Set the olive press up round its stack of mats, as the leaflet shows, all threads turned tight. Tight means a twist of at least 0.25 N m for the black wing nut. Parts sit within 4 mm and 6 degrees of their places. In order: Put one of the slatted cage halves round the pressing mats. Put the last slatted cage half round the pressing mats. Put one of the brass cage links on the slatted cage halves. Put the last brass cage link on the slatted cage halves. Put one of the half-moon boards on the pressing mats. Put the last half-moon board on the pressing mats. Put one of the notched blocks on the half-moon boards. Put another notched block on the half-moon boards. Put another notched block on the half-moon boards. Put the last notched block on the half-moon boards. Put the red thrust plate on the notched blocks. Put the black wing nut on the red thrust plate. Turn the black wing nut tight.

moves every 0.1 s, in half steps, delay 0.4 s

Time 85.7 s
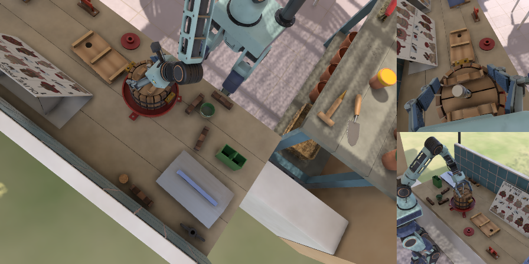C573 R482707361447575540560500580122e531593393

R534474411
R525498387
R515520376
R507534373500498500500
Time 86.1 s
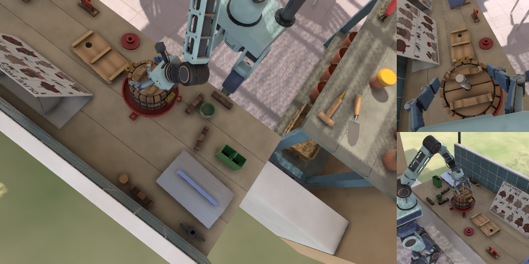C573 R486702356447575539560501580121e534591393

R505540374500488502500e498584418
R501544382500464502500
R498546387499442504500
R496542397499432504500
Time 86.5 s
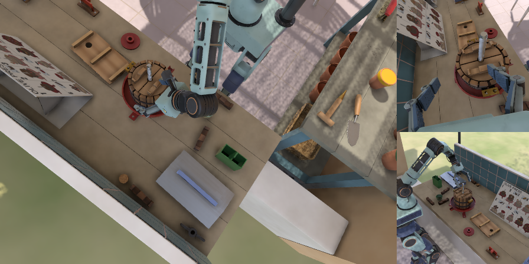C573 R491703327448575540560500580121e533605374

R498538408499430504500
R499538412497430504500
R503538415497430504500
R503538417497432504500
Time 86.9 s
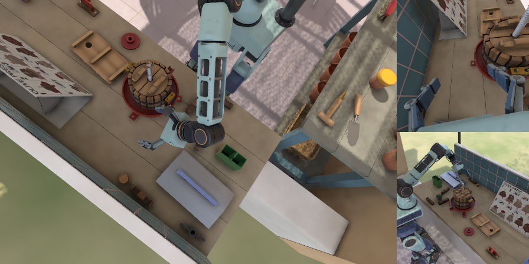C573 R491712303436574521530499596122e535615364

R504538417498432502500
R507540414498430502500
R511546415498432502500
R507554414498436502500
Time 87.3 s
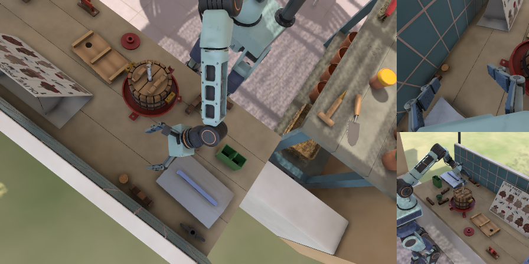C573 R492720286432573491486499599122e535616363

R502558421496446501500
R494552448496468501500
R491540472498486500500
R494520489
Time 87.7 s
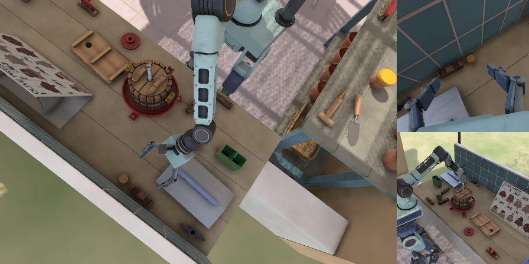C573 R493731265446571456436499577121e530624362

R496506497
hold
hold
R490516488500498500500
